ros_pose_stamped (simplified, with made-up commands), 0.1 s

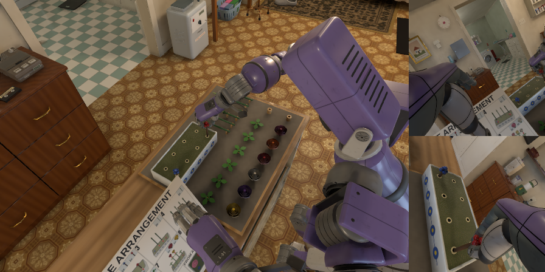R 573 -61 133, 19 -14 -97, 76 65 5, 1, tips 15 33 124, 17 54 125, 6 44 67, -10 42 59. L 343 350 352, 40 -26 -88, -83 29 -47, 96, tips 15 12 123, 21 -106 124, 4 -106 125, -13 -107 122. Base. Camera 223 503 909, 33 -52 -78, -88 -46 -7
right_pose: {position: {x: 0.5728, y: -0.0613, z: 0.1331}, orientation: {x: 0.420, y: 0.900, z: -0.025, w: 0.116}}
right_gripper: {position: 0.0008}
right_thumb: {thumb_x: 0.0154, thumb_y: 0.0332, thumb_z: 0.1236}
right_index: {index_x: 0.0167, index_y: 0.0536, index_z: 0.1253}
right_middle: {middle_x: 0.0061, middle_y: 0.0445, middle_z: 0.0667}
right_ring: {ring_x: -0.0099, ring_y: 0.0417, ring_z: 0.0585}
left_pose: {position: {x: 0.3430, y: 0.3499, z: 0.3523}, orientation: {x: -0.549, y: 0.798, z: -0.230, w: 0.094}}
left_gripper: {position: 0.0960}
left_thumb: {thumb_x: 0.0150, thumb_y: 0.0120, thumb_z: 0.1231}
left_index: {index_x: 0.0211, index_y: -0.1057, index_z: 0.1242}
left_middle: {middle_x: 0.0040, middle_y: -0.1062, middle_z: 0.1253}
left_ring: {ring_x: -0.0125, ring_y: -0.1069, ring_z: 0.1215}
base: {forward: 0.0000, left: 0.0000, turn_left: 0.000}

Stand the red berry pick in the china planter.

right_pose: {position: {x: 0.5728, y: -0.0614, z: 0.1287}, orientation: {x: 0.420, y: 0.900, z: -0.025, w: 0.117}}
right_gripper: {position: 0.0000}
right_thumb: {thumb_x: 0.0153, thumb_y: 0.0372, thumb_z: 0.1226}
right_index: {index_x: 0.0174, index_y: 0.0497, index_z: 0.1237}
right_middle: {middle_x: 0.0061, middle_y: 0.0444, middle_z: 0.0666}
right_ring: {ring_x: -0.0099, ring_y: 0.0417, ring_z: 0.0589}
left_pose: {position: {x: 0.3430, y: 0.3500, z: 0.3522}, orientation: {x: -0.549, y: 0.798, z: -0.230, w: 0.094}}
